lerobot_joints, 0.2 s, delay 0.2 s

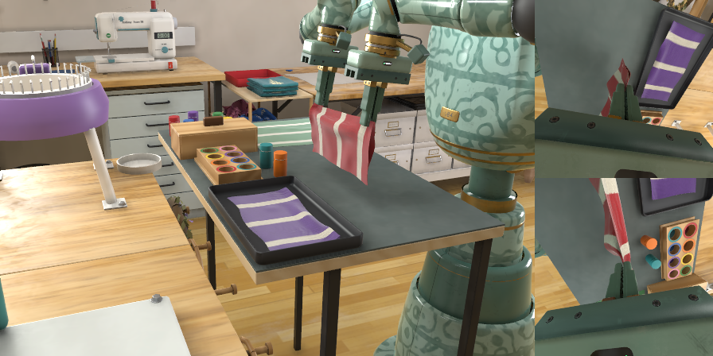R joints 64 28 -63 117 116 -141 40, 410 -101 171, 15 0 -99, 99 1 15, 2. L joints 88 31 -90 116 110 -108 29, 412 96 174, 15 0 -99, 99 0 15, 2. Torso joints 414. Base. Camera 935 944 427, -33 -87 -35, -93 35 1
{"right_j1.pos": 63.9, "right_j2.pos": 27.6, "right_j3.pos": -63.4, "right_j4.pos": 116.7, "right_j5.pos": 116.1, "right_j6.pos": -141.0, "right_j7.pos": 40.4, "right_grip.pos": 1, "left_j1.pos": 87.9, "left_j2.pos": 31.4, "left_j3.pos": -89.9, "left_j4.pos": 115.8, "left_j5.pos": 110.3, "left_j6.pos": -108.0, "left_j7.pos": 29.1, "left_grip.pos": 2, "t1.pos": 414.3, "forward.pos": 0.0, "left.pos": 0.0, "turn_left.pos": 0.0}

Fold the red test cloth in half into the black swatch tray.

{"right_j1.pos": 66.2, "right_j2.pos": 17.5, "right_j3.pos": -65.1, "right_j4.pos": 106.6, "right_j5.pos": 106.1, "right_j6.pos": -138.3, "right_j7.pos": 36.5, "right_grip.pos": 0, "left_j1.pos": 85.5, "left_j2.pos": 39.7, "left_j3.pos": -86.7, "left_j4.pos": 114.9, "left_j5.pos": 104.0, "left_j6.pos": -106.3, "left_j7.pos": 18.7, "left_grip.pos": 0, "t1.pos": 414.7, "forward.pos": 0.0, "left.pos": -0.1, "turn_left.pos": 0.0}
